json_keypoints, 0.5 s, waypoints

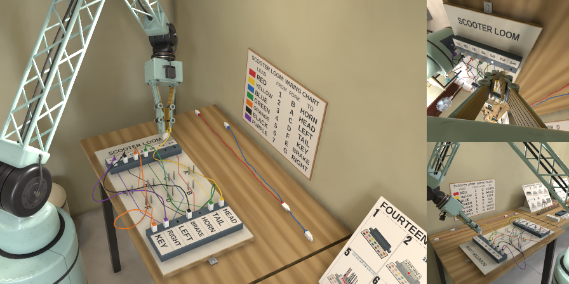R 589 -139 122, -58 -31 -75, 74 -59 -32, 12. Camera -566 -784 1029, 75 30 -59, 39 -92 4
{"arm": {"points": [658.6, -101.9, 212.4, 577.4, -129.7, 127.1, 600.7, -148.4, 116.9]}}

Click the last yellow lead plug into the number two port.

{"arm": {"points": [627.3, -75.1, 188.4, 567.8, -128.5, 98.3, 583.6, -140.7, 97.4]}}
